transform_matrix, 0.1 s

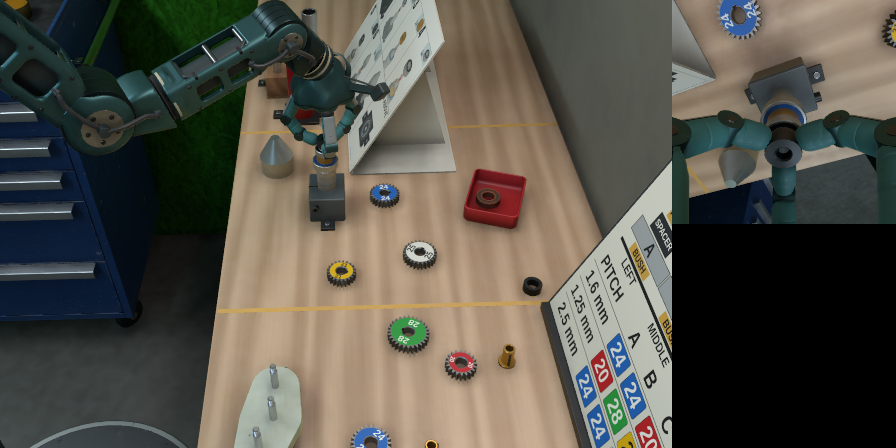R 583 33 133, 0 0 -100, -97 -25 0, 21, tips 0 -19 136, 16 9 135, -16 9 135. Base. Camera 182 -833 858, 32 66 -68, 89 -46 -3
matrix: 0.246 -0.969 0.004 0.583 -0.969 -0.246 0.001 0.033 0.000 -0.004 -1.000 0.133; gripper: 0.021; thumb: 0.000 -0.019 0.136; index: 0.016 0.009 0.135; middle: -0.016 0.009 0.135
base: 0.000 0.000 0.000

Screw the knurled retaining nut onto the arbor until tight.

matrix: 0.450 -0.893 -0.005 0.583 -0.893 -0.450 -0.001 0.033 -0.001 0.004 -1.000 0.133; gripper: 0.023; thumb: 0.000 -0.021 0.136; index: 0.017 0.009 0.135; middle: -0.017 0.010 0.135
